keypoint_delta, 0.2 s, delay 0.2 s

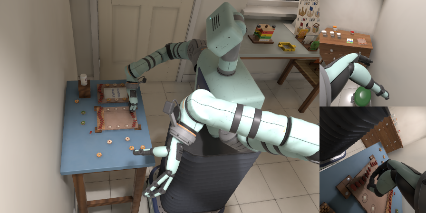R -20 995 947, -20 98 -5, 27 0 -96, 0, tips 14 35 90, 16 44 91, 6 37 57. L 32 544 321, -83 55 -12, -32 -28 91, 81, tips 13 10 103, 18 -89 104, 3 -89 105. Base. Camera 1023, 10 71 70, 99 -13 0

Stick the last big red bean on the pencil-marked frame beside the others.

R500490490478495512476495492t500489502i499511500m500500505 L500500500 B500500500
